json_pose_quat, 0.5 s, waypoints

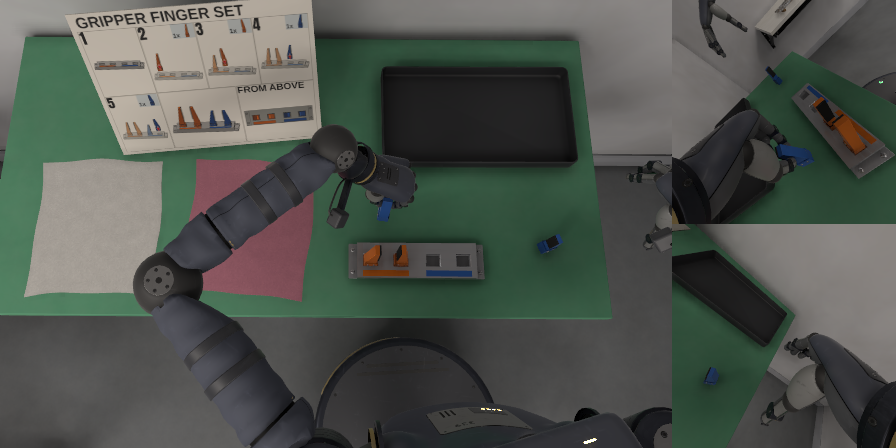R 430 -330 200, 0 0 -100, 100 0 0, 96, tips 15 -12 123, 21 106 124, 4 106 125, -13 107 122, -28 104 102. L 491 80 107, 0 -1 -100, 18 98 0, 7, tips 15 -29 125, 17 -57 126, 7 -44 63, -10 -41 57, -21 -40 52. Base. Camera 219 197 1040, 25 -2 -97, -6 -100 0
{"right": {"position": [0.430, -0.330, 0.200], "rotation": [0.000, -0.707, -0.707, 0.000], "gripper": 0.096, "thumb": [0.015, -0.012, 0.123], "index": [0.021, 0.106, 0.124], "middle": [0.004, 0.106, 0.125], "ring": [-0.013, 0.107, 0.122], "little": [-0.028, 0.104, 0.102]}, "left": {"position": [0.491, 0.080, 0.107], "rotation": [0.002, 0.091, 0.996, -0.003], "gripper": 0.007, "thumb": [0.015, -0.029, 0.125], "index": [0.017, -0.057, 0.126], "middle": [0.007, -0.044, 0.063], "ring": [-0.010, -0.041, 0.057], "little": [-0.021, -0.040, 0.052]}, "base": [0.000, 0.000, 0.000]}

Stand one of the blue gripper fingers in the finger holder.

{"left": {"position": [0.462, 0.053, 0.118], "rotation": [-0.002, 0.291, 0.957, -0.004], "gripper": 0.000, "thumb": [0.016, -0.041, 0.122], "index": [0.018, -0.044, 0.122], "middle": [0.007, -0.045, 0.063], "ring": [-0.010, -0.043, 0.055], "little": [-0.021, -0.041, 0.051]}}
